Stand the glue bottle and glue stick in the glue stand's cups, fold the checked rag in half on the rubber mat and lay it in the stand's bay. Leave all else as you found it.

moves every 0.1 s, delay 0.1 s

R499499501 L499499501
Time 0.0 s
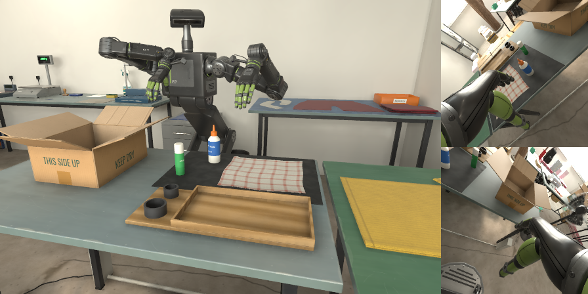C518 R425544598500600499455500410096t515488623i521606624m504606625r487607622l472604602e361486617 L522543529499600500543500590096t515512623i521394624m504394625r487393622l472396602e569537602

hold
Ri501500500r500489501l500498501
Ri502500500m501500500r500458494l502476507
Ri502500500m502500500r502437467l506446496
Rm502500500r503450448l507439468
Rr502477457l505462455
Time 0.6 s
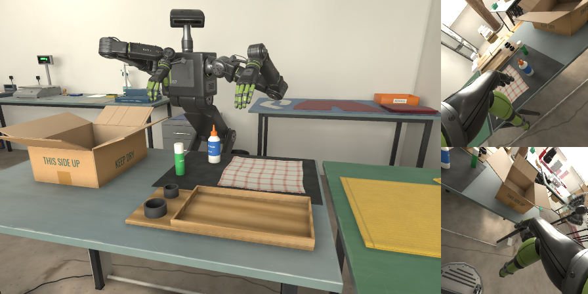C518 R425544598500600500455500410096t515488623i523605624m505606625r488562613l474577609e360486617 L522543529499600500543500590096t515512623i521394624m504394625r487393622l472396602e569537602

Rl501489465
Rl500500486
Rr500500498l500501494
Rr500500498
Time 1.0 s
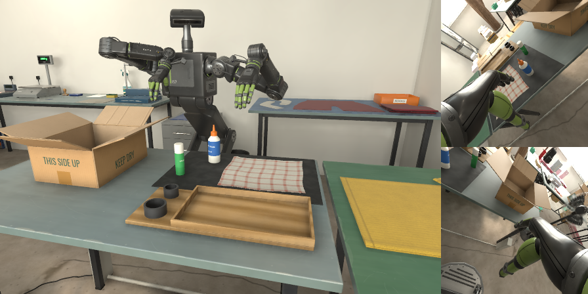C518 R425544598500600499455500411096t515488623i523606624m506606625r490539571l478538563e360486617 L522543529499600500543500590096t515512623i521394624m504394625r487393622l472396602e569537602

Rr500500498 Li501500500r500511501l500502501
Rr500500498 Li502500500m501500500r500542494l502524507
Li502500500m502500500r502563467l506554496
Rr500500498 Lr503551448l507561468
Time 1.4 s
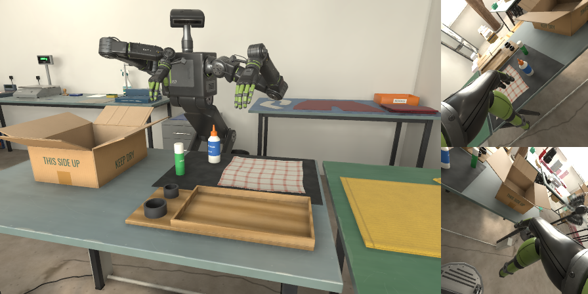C518 R425544598500600499455500410096t515488623i523606624m506606625r490539568l478539560e360486617 L522543529499600500543500590096t515512623i522395624m504394625r487410622l472402605e569537602

Rr500501499 Lr502523457l505538455
Rr500501499 Ll501511465
Ll500500486
Lr500500498l500499494
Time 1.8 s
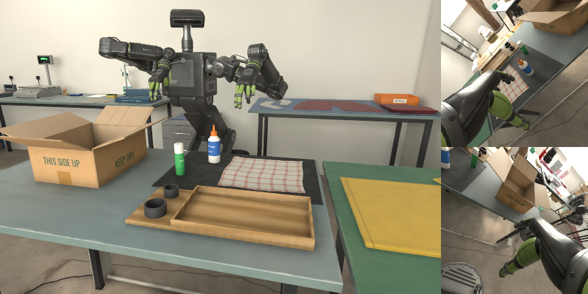C518 R425544598500600499455500410096t515488623i523606624m506606625r490540567l478539560e360486617 L522543529499600500543500590096t515512623i523394624m506394625r490460571l479462566e569537602

R500497501 L500496501r500500498
R500491501e501492499 L500490501r500500498e500492500
R499483501e501483499 L499482501r500500498e500484500
R499476500e501477500 L499476501r500500498e500478500
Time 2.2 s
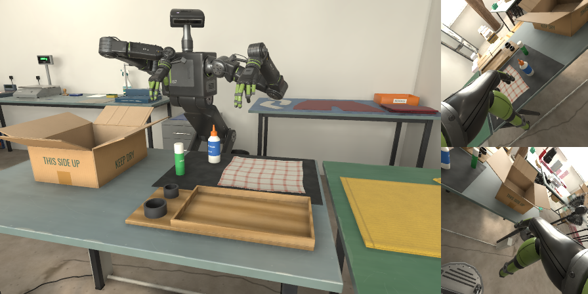C518 R425543598500600500455500410096t515488623i523606624m506606625r490540566l478539560e361485617 L522542529499600500543500590096t515512623i523394624m506394625r490461569l478461560e569535602

R499474501e501476500 L499473501e500476499
R499475501e501477500 L499474501r500499499e500477499
R499477501e501478499 L499477501e500479500
R500478501e501478499 L500478501e500479500
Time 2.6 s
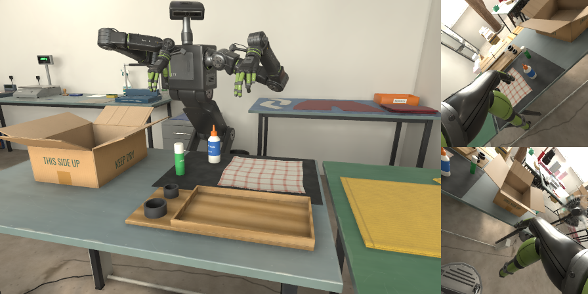C518 R425532598500600499455499411096t515488623i523606624m506606625r490540566l478539560e360475618 L522531529499600500543500590096t515512623i523394624m506394625r490460567l478461560e569525601

R500479501e501479499 L500478501e500479501
R499480501e501480499 L499479501e500480501
R499483502e501481498 L499482501e499482502
R499489502e502487498 L499488501e499489502
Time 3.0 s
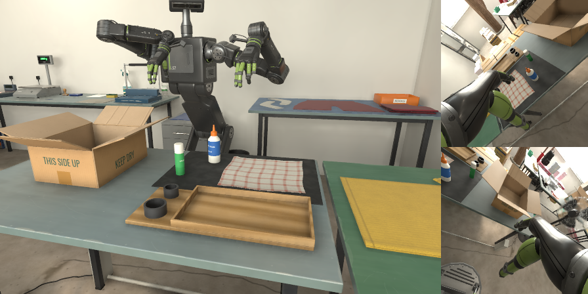C518 R425522598500600499455500411096t515488623i523606624m506606625r490540566l478539560e360464617 L522521529499600500543500590096t515512623i523394624m506394625r490460567l478461560e569514601

Le500497502
R500499501
L500498502
hold
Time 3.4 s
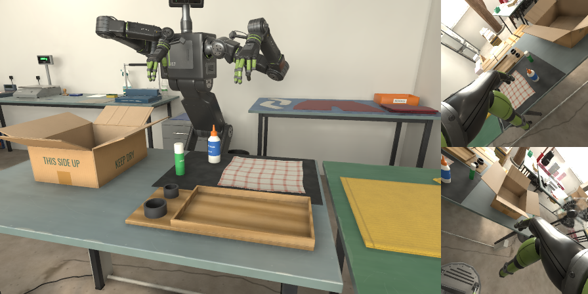C518 R425521598500600500455500410096t515488623i523606624m506606625r490540566l478539560e361463617 L522520529499600500543500590096t515512623i523394624m506394625r490460567l478461560e569513602

hold
B501501500
B503506501
B506512503
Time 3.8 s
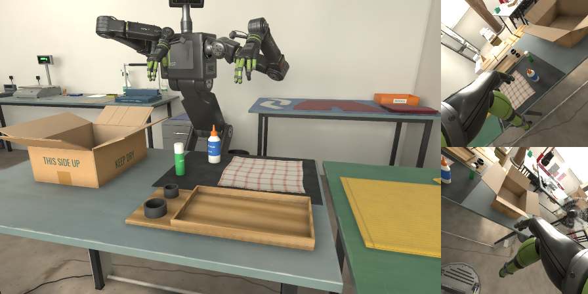C518 R425520598500600499455500410096t515488623i523606624m506606625r490540566l478539560e361463617 L522519529499600500543500590096t515512623i523394624m506394625r490460567l478461560e569513602

B509519505
B513525506
B516531507
B519536509
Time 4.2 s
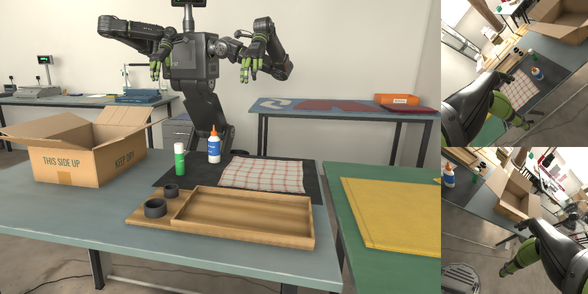C518 R431520591500600499457499410096t515488623i523606624m506606625r490540566l478539560e367463609 L529519524499600500542500591096t515512623i523394624m506394625r490460567l478461560e574513596

B521541510
B523546511
B525550512
B527553513
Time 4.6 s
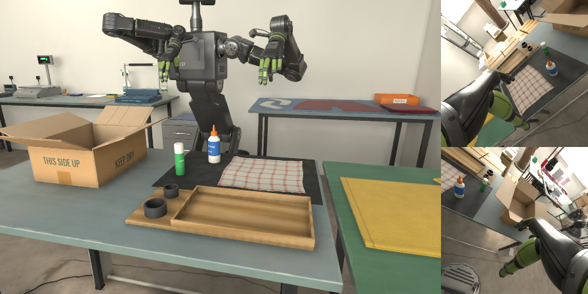C518 R447520572500600499460499409096t515488623i523606624m506606625r490540566l478539560e384463585 L547519508499600500539500592096t515512623i523394624m506394625r490460567l478461560e593513581

B529556513
B530559514
B530560514
B530561515
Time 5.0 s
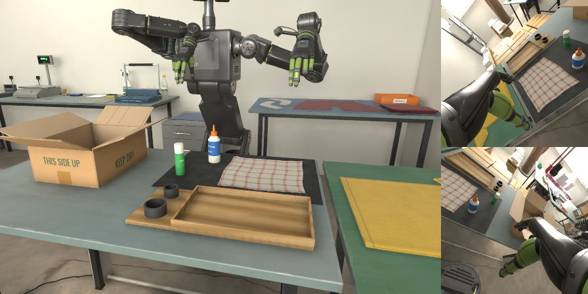C518 R465520553500600500463500407096t515488623i523606624m506606625r490540566l478539560e399463567 L567519492499600500536500593096t515512623i523394624m506394625r490460567l478461560e608513568

B531561515
B531560515
B530558514
B529557513
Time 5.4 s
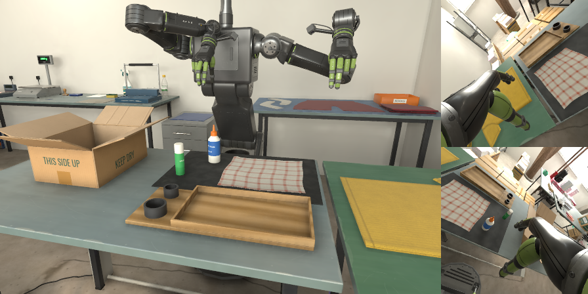C518 R488520530500600500467500406096t515488623i523606624m506606625r490540566l478539560e421463541 L593519474499600500532500595096t515512623i523394624m506394625r490460567l478461560e630513552

B527554513
B526551512
B524547511
B522543510
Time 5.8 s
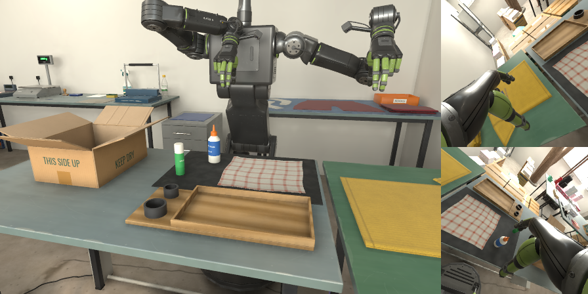C518 R509520510500600500471500404096t515488623i523606624m506606625r490540566l478539560e442463519 L616519459499600500528500596096t515512623i523394624m506394625r490460567l478461560e650513538

B519537509
B516532508
B513527507
B510520505
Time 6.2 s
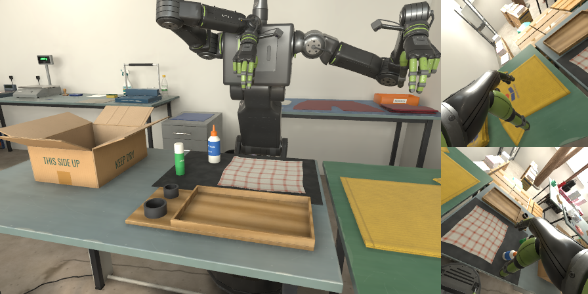C518 R525520497500600500473500404096t515488623i523606624m506606625r490540566l478539560e458463504 L633520448499600500525500597096t515512623i523394624m506394625r490460567l478461560e665513528

B508514503
B504508502
hold
hold
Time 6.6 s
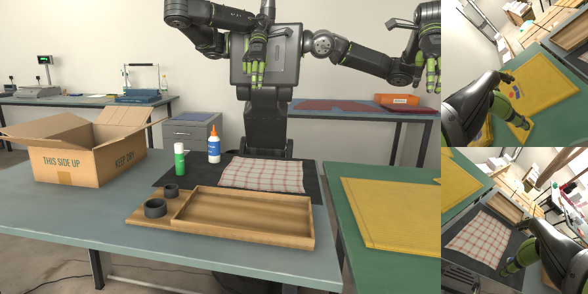C518 R531520492500600500475500403096t515488623i523606624m506606625r490540566l478539560e464463498 L640519444499600500524500597096t515512623i523394624m506394625r490460567l478461560e671513525

hold
hold
hold
hold
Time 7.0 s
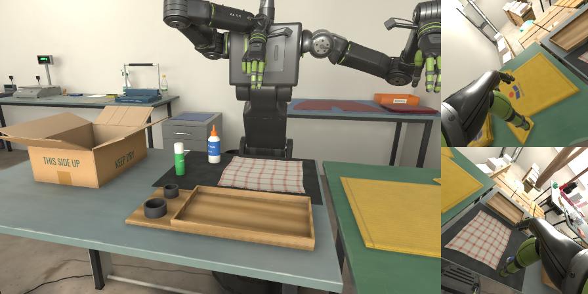C518 R531520492500600499475499403096t515488623i523606624m506606625r490540566l478539560e464463498 L640519445499600500524500597096t515512623i523394624m506394625r490460567l478461560e671513525

hold
hold
R493502497500496500500t500504501i500494501m500495500e490497505
R487505492500491500500t500512501i500485501m500488500e477500510
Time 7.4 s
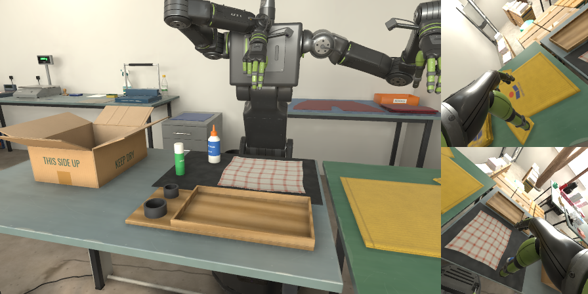C518 R531520492500600500475500403096t515488623i523606624m506606625r490540566l478539560e464463498 L640519445499600500524500597096t515512623i523394624m506394625r490460567l478461560e671513525

R481508487500487500500i501486501m500488500
R477510484500483500500t500513500i501489500m500488500
R475511482499482500500t500505500i500496500m500495500
R474512482499482499500t500506500i500497500m500495500
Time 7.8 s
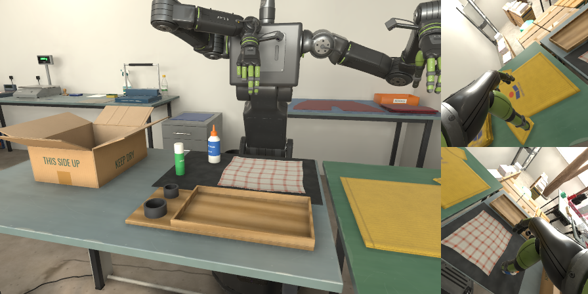C518 R524524486500600500493500400076t515501624i524590626m506593625r490540566l478539560e450466504 L640519445499600500524500597096t515512623i523394624m506394625r490460567l478461560e671513525

R474512482500481499500t500505500i500499500m500499500
R475512483500481500500t500514500i500494500m500494500r500500498l501500498
R475512488500481500500t500506500i500498500m500497500r500500499l501500499 L500499501
R476513495499482500500t500498500i500501500
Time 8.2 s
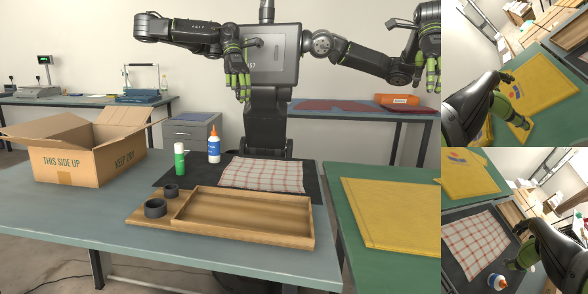C518 R514529478500600500521500402063t515509624i524586626m506588625r490540566l479539560e433474517 L640519445499600500524500597096t515512623i523394624m506394625r490460567l478461560e671513525

R476513503499482500500i500502500r500500501l500500501e476510533
R476514510500481500500e478507535
R477515519500481499500
R477517527500481499500
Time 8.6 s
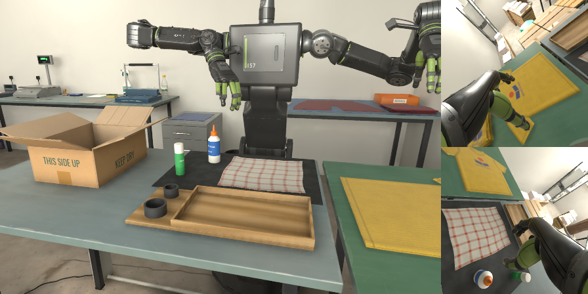C518 R504536478500600500547500412063t515508624i524586626m506586625r490540566l479539560e422479531 L640519445499600500524500597096t515512623i523394624m506394625r490460567l478461560e671513525

R478518532500481500500
R479521532500482500500
R484528526500486500500
R489535518500491500500
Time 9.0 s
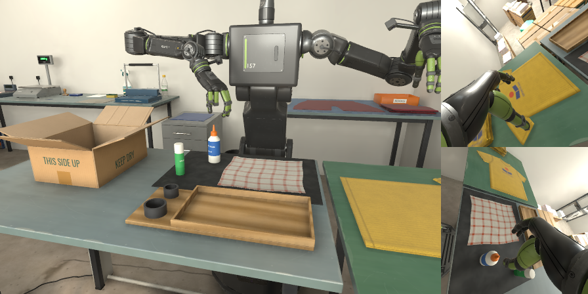C518 R494544491500600500569500428064t515508624i524586626m506586625r490540566l479539560e415484549 L640519445499600500524500597096t515512623i523394624m506394625r490460567l478461560e671513525

R494532510500495500500
R497524504
R499512501
R500504500
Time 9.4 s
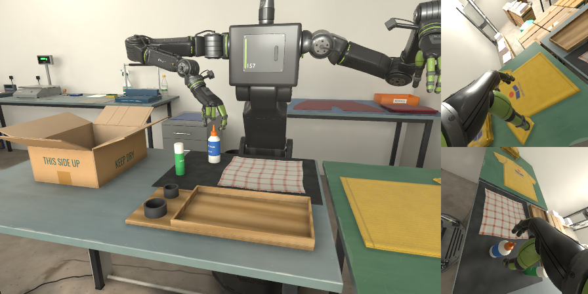C518 R491558495500600500575500434064t515508624i524586626m506586625r490540566l479539560e414490554 L640519445499600500524500597096t515512623i523394624m506394625r490460567l478461560e671513525

hold
hold
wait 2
R499498501
hold
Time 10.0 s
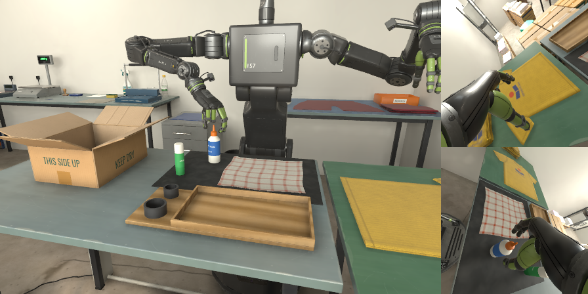C518 R492558495500600500575500434064t515508624i524586626m506586625r490540566l479539560e414490553 L640519445499600500524500597096t515512623i523394624m506394625r490460567l478461560e671513525

hold
hold
R499508501e501498496
R499516500e501503495
R499520499
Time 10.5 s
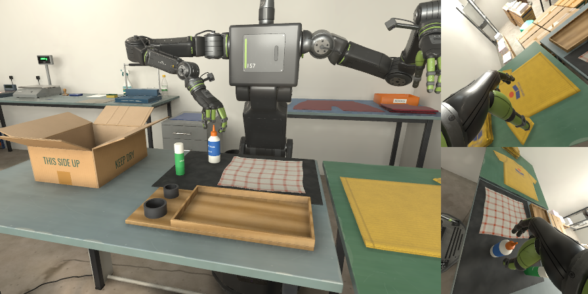C518 R491560495500600500575500434064t515508624i524586626m506586625r490540566l479539560e414490552 L640519445499600500524500597096t515512623i523394624m506394625r490460567l478461560e671513525

R499521500
R499519500
R499516501
R499509501
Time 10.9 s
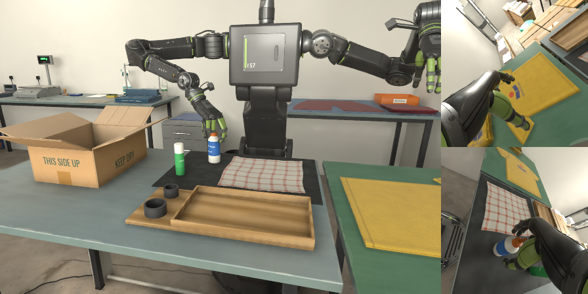C518 R491568495500600500575500434064t515508624i524586626m506586625r490540566l479539560e415493551 L640519445499600500524500597096t515512623i523394624m506394625r490460567l478461560e671513525

hold
hold
Rt500506500i500496500m500495500
R499499500500500501500
Ri500496500m500495500
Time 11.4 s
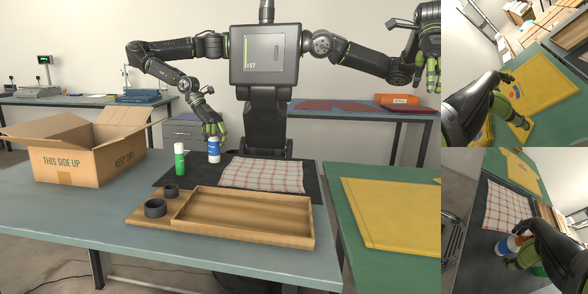C518 R491571495500600500575500434062t515508624i524585626m506585625r490540566l479539560e415495550 L640519445499600500524500597096t515512623i523394624m506394625r490460567l478461560e671513525

R500500501t500504500i500495500m500495500
Rt500504500i500495500m500495500
Rt500504500i500495500m500495500
Rt500504500i500495500m500495500
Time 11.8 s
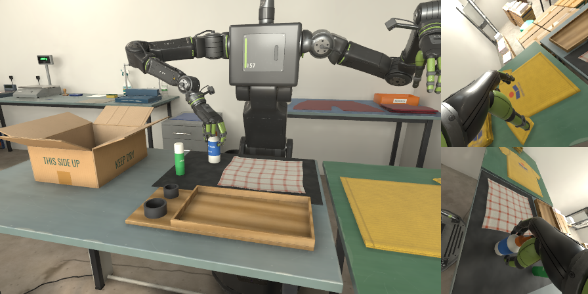C518 R491571495499600500575501434049t515515624i524579626m506578625r490540566l479539560e415495550 L640519445499600500524500597096t515512623i523394624m506394625r490460567l478461560e671513525

Rt500504500i500494500m500501500
Rt500504500i500494500m500502500
Rt500504500i500494500
Ri500497499m500497499
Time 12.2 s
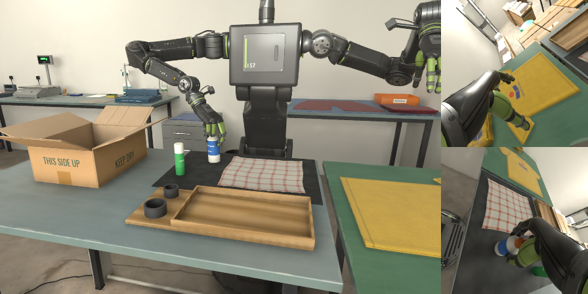C518 R491571495499600500575501434042t515519624i524573626m506577626r490540566l479539560e415495550 L640519445499600500524500597096t515512623i523394624m506394625r490460567l478461560e671513525

Rt501511498i499494498m500492498r500500498l500500498
Rt502519495i498490497m500489497r500500497l501500497
Rt502521495i498489498m500491498
Rt501518496i499489498r500500497l501501497
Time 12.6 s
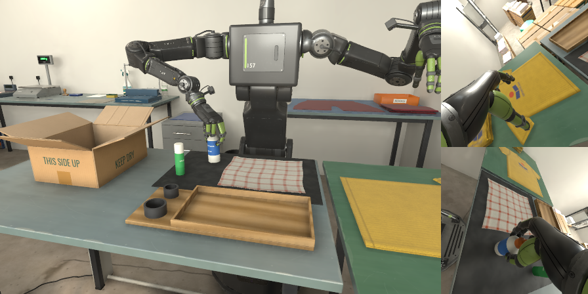C518 R491571495499600500575501434038t515521624i524573625m506573624r490540565l479539558e415495550 L640519445499600500524500597096t515512623i523394624m506394625r490460567l478461560e671513525

Rt501514497i499490498m500494499r500500497
R499497501l500500498
R499487501r500500497l500500498
R499475499l500500498
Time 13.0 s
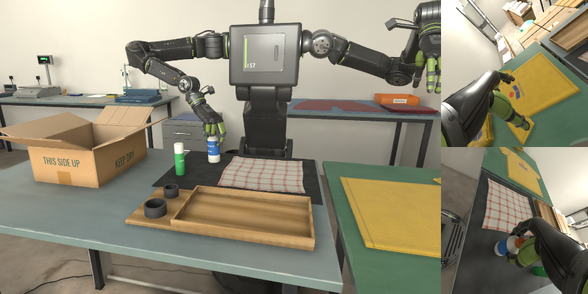C518 R491571495499600500575501434037t515521624i524572625m506573625r490540561l479540555e415495550 L640519445499600500524500597096t515512623i523394624m506394625r490460567l478461560e671513525

R497466490500503500500
R493465480500506500500t501515497m500493498r500501498l500501498
R488476467500510500500t502518496i499489498m500492498r500501498e501487490
R483489455500514500500t502520495i499488497m500491497e505491480
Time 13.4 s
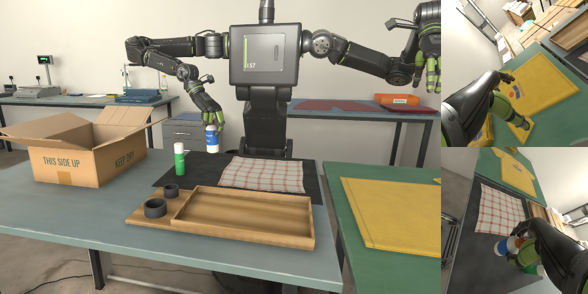C518 R490558491499600500572500431037t515521624i524572625m506573625r490540559l479540553e414490551 L640519445499600500524500597096t515512623i523394624m506394625r490460567l478461560e671513525

R481497450500515500500t502521495i498487497r500501499l500501499
R481499450499515500500
R481499450499516500500r500501499
R481499451499516500500
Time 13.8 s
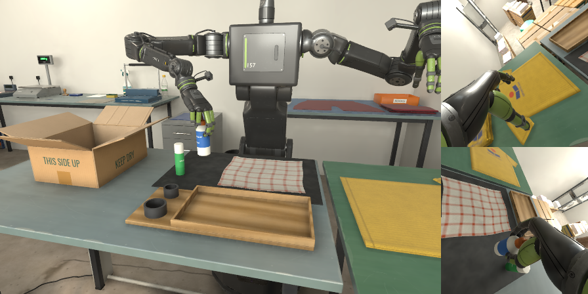C518 R482556470500600500556500417037t515521624i524572625m506573625r490541557l478542551e417488542 L640519445499600500524500597096t515512623i523394624m506394625r490460567l478461560e671513525

R481499450499516500500e512499473
R481499450499516501500r499501499
R481498450499516501500
R481499450499516500500
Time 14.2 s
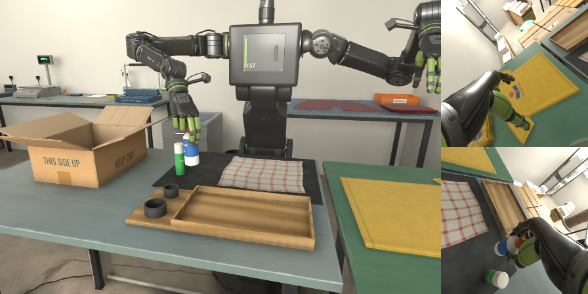C518 R474556448500600500535500406037t515521624i524572625m506573625r490542556l478542551e422488530 L640519445499600500524500597096t515512623i523394624m506394625r490460567l478461560e671513525

R481499451499515500500e520502471
R481499450499515501500e524501470
R481498450499516501500e528505468
R481498450499516501500e533505467
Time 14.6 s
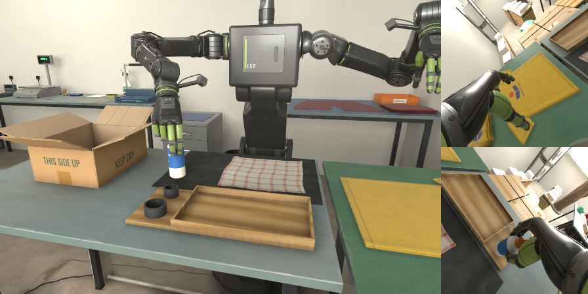C518 R466556426500600500513500401037t515521624i524572625m506573625r490542556l478542551e431489517 L640519445499600500524500597096t515512623i523394624m506394625r490460567l478461560e671514525

R481500453499515501500
R483500456498514501500
R488508471499510501500
R493512486499505501500
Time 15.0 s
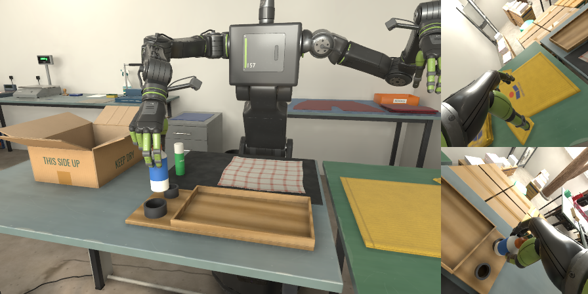C518 R459556406501600500490500400037t515521624i524572625m506573625r490542556l478542551e446493504 L640519444499600500524500597096t515512623i523394624m506394625r490460567l478461560e671513525

R496509495499502501500
hold
hold
hold
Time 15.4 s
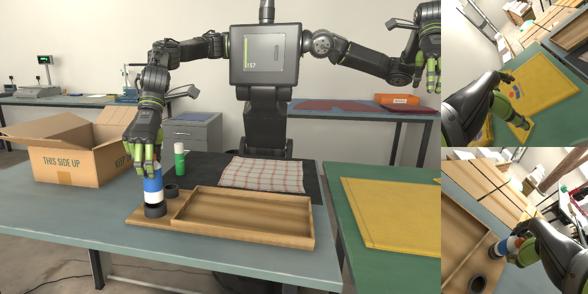C518 R457559401500600500485500401037t515521624i524572625m506573625r490542556l478542551e452496500 L640519445499600500524500597096t515512623i523394624m506394625r490460567l478461560e671513525

hold
hold
R499500502501500500500
R499502502503500500500
R500503501504500500500
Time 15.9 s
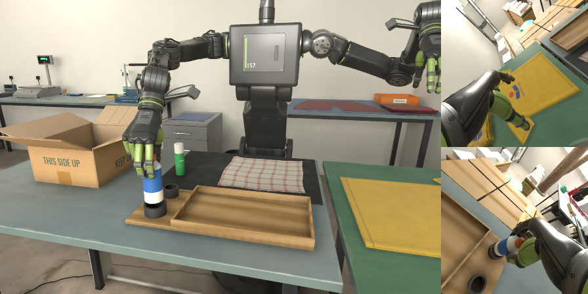C518 R457560401500600501485501401037t515521624i524572625m506573625r490542556l478542551e454497499 L640519445499600500524500597096t515512623i523394624m506394625r490460567l478461560e671513525

R500503501
R500504502
R499505502i499489498r500501500
R499504502
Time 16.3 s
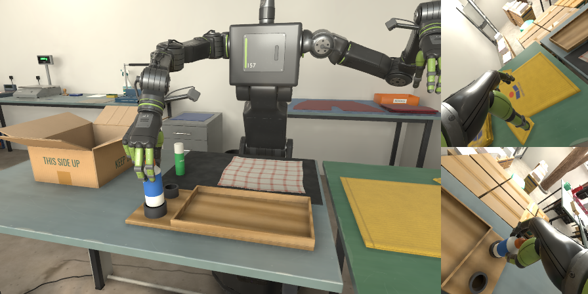C518 R457562401500600504486504401037t515521624i524571625m506573625r490542556l478542551e456498498 L641519445499600500524500597096t515512623i523394624m506394625r490460567l478461560e671513525

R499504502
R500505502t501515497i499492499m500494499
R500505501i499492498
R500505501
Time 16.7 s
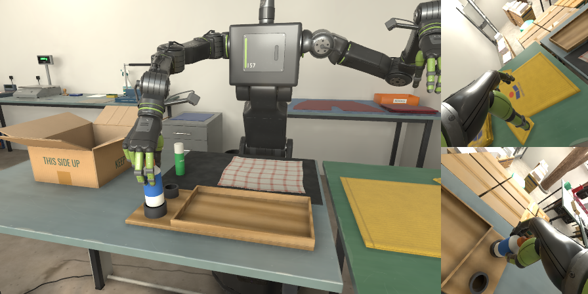C518 R457564401500600504485504401037t515521624i524572626m506573625r490543556l478542551e457500498 L640519445499600500524500597096t515512623i523394624m506394625r490460567l478461560e671513525

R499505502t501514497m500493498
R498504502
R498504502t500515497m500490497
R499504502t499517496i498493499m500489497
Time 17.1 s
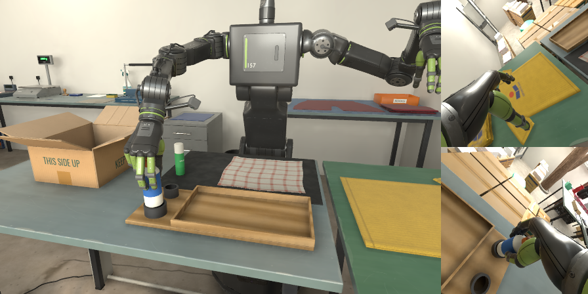C518 R457567401500600504486504401035t517522624i524570625m506575625r490543556l478542551e458501498 L641519445499600500524500597096t515512623i523394624m506394625r490460567l478461560e671513525

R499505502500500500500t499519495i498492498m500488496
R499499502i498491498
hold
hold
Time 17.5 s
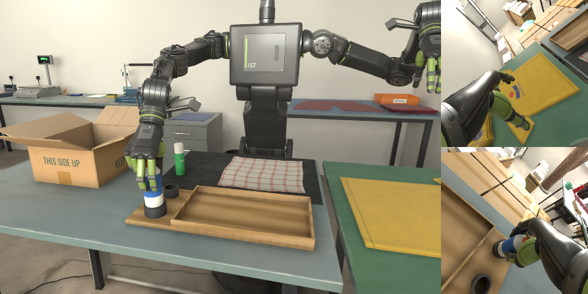C518 R457568401500600504486504401035t517522624i524570625m506574625r490543556l478542551e459502498 L641519445499600500524500597096t515512623i523394624m506394625r490460567l478461560e671513525

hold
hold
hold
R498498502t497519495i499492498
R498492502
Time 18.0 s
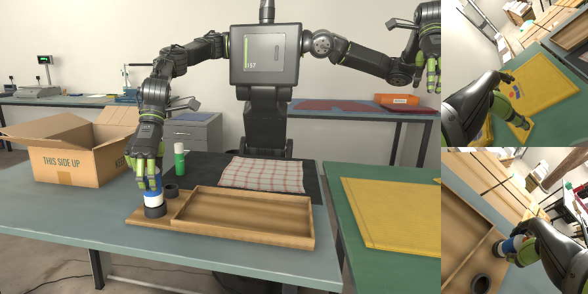C518 R457567401500600504486504401035t517522624i524570625m506574625r490543556l478542551e458501498 L640519445499600500524500597096t515512623i523394624m506394625r490460567l478461560e671513525

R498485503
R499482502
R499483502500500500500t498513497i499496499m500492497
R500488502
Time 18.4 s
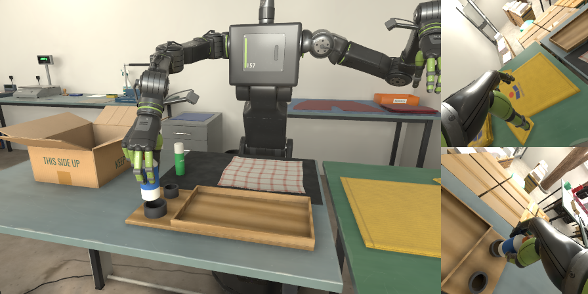C518 R456562402500600504485504401035t516522624i524569625m506574625r490543556l478542551e455499499 L640519445499600500524500597096t515512623i523394624m506394625r490460567l478461560e671513525

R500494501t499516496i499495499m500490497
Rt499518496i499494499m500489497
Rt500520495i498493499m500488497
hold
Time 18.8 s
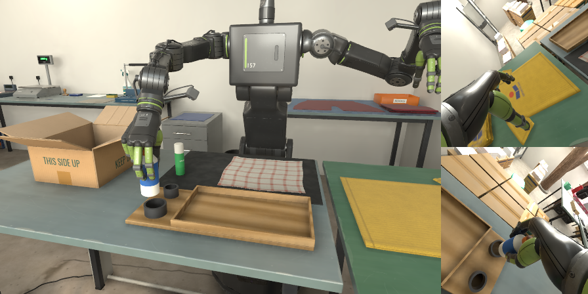C518 R456561402500600504485504401035t515522624i524569625m506574625r490543556l478542551e455498499 L640519445499600500524500597096t515512623i523394624m506394625r490460567l478461560e671513525

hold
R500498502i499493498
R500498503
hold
